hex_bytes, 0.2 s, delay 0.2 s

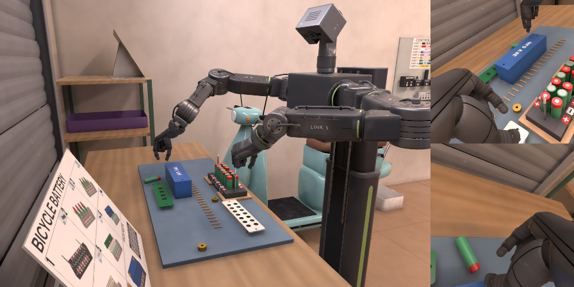R -203 356 1136, -4 99 -11, -93 1 37, 14, tips 12 21 104, 13 58 106, 6 36 62, -8 34 55, -18 33 50. L 83 307 894, 8 90 43, 99 0 -17, 13, tips 13 -21 104, 13 -57 106, 5 -36 62, -8 -34 55, -18 -33 50. Base. Camera 461, 0 26 97, 100 1 0

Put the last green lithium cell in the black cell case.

8658458F478489DA44D42800800800800800800800800800800800800800800800800800800800800800D6A800800800800800800800800800800800800800800800800800800
